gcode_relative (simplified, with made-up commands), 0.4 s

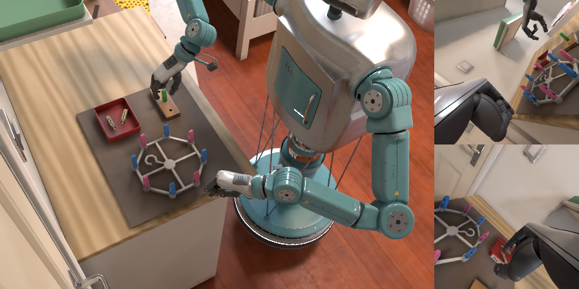R 486 -185 164, 10 -2 -99, 99 -1 10, 18, tips 15 24 124, 15 70 126, 6 44 74. L 512 168 131, 44 -21 -87, -63 61 -47, 0, tips 21 -44 80, 17 -48 124, 6 -44 74. Base. Camera 844 666 1245, -31 -47 -82, -87 48 6

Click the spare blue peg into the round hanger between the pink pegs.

T1 G91 G1 X0.2 Y-2.6 Z-1.6 A0.0 B0.0 C0.0 S18.5
